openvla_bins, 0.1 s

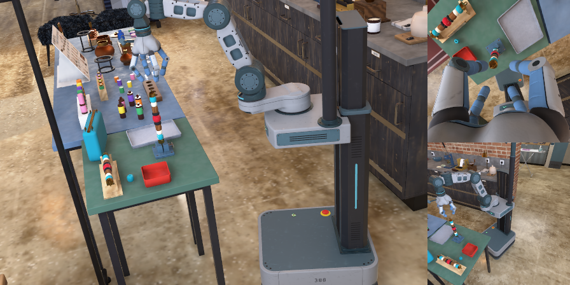R -239 -262 1973, 13 87 47, 88 -32 35, 66, tips 0 -42 158, 43 0 158, 0 43 158, -42 0 158. Base. Camera 1013, -12 -87 -47

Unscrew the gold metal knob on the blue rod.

126 130 126 128 132 131 105 128 128 128 128 128 128 128 128 128 128 128 128 128 128 128
